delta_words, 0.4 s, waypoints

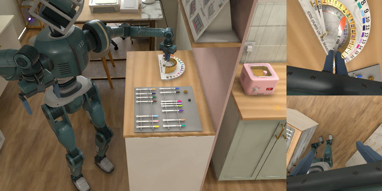R -381 685 707, 0 100 0, -68 0 -73, 110. L 163 1080 1551, -1 100 0, 84 0 -55, 7. Base. Camera 1191, -1 68 73, 100 1 0

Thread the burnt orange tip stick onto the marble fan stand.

R right 0 L right 1 down 5 away 75 ccw 9 close 7 B500500500
